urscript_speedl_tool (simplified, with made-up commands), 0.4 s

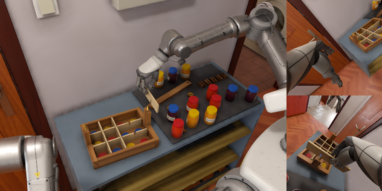R 27 714 816, -4 100 -2, -90 -5 -44, 1, tips 17 42 134, 26 59 136, 6 58 135, -12 47 60. L -316 679 426, 0 100 0, 35 0 -94, 104, tips 9 10 133, 25 -112 135, 7 -113 135, -11 -113 131. Base. Camera 944, 1 68 74, 100 -2 0

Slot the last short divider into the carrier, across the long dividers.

right: speedl(in_tool([0.045, 0.178, 0.099, 0.00, 0.00, 0.02]), a=5)
right: rq_move(255)
right: set_thumb([0.000, 0.000, 0.000])
right: set_index([0.000, 0.000, 0.000])
right: set_middle([0.000, 0.000, 0.000])
right: set_ring([0.000, 0.000, 0.000])
left: speedl(in_tool([-0.001, 0.001, 0.000, 0.00, 0.00, 0.00]), a=5)
left: rq_move(0)
left: set_thumb([0.000, 0.000, 0.000])
left: set_index([0.000, 0.000, 0.000])
left: set_middle([0.000, 0.000, 0.000])
left: set_ring([0.000, 0.000, 0.000])
set_base([0.000, 0.000, 0.000])
